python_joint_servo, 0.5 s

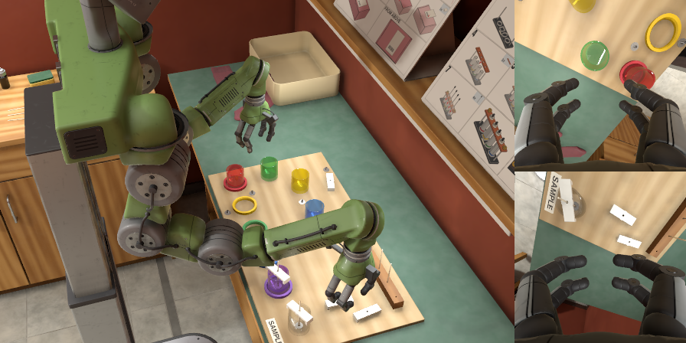R joints 20 -17 74 58 116 152 69, 460 -336 170, 0 0 -100, 89 45 0, 33, tips 18 -25 131, 18 24 130, -18 24 130, -18 -24 130. L joints 22 -23 72 61 122 145 127, 436 340 138, -1 0 -100, -89 -45 1, 65, tips 18 42 147, 18 -39 147, -18 -39 147, -18 39 147. Torso joints 825. Base. Camera 14 -1109 1301, 21 73 -65, 96 -30 -2
right.servo_j([0.350, -0.298, 1.288, 1.009, 2.028, 2.662, 1.206])
right.gripper.move(0.033)
right.move_thumb(0.018, -0.025, 0.131)
right.move_index(0.018, 0.024, 0.130)
right.move_middle(-0.018, 0.024, 0.130)
right.move_ring(-0.018, -0.024, 0.130)
left.servo_j([0.381, -0.398, 1.264, 1.069, 2.136, 2.526, 2.220])
left.gripper.move(0.065)
left.move_thumb(0.018, 0.042, 0.147)
left.move_index(0.018, -0.039, 0.147)
left.move_middle(-0.018, -0.039, 0.147)
left.move_ring(-0.018, 0.039, 0.147)
torso.move(0.825)
base.move(0.000, 0.000, 0.000)

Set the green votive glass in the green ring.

right.servo_j([0.379, -0.288, 1.253, 1.024, 2.047, 2.631, 1.202])
right.move_ring(-0.018, -0.025, 0.130)
left.servo_j([0.270, -0.307, 1.086, 1.089, 2.263, 2.363, 2.252])
left.gripper.move(0.060)
left.move_thumb(0.018, 0.039, 0.147)
left.move_index(0.018, -0.038, 0.147)
left.move_middle(-0.018, -0.038, 0.147)
left.move_ring(-0.018, 0.038, 0.147)
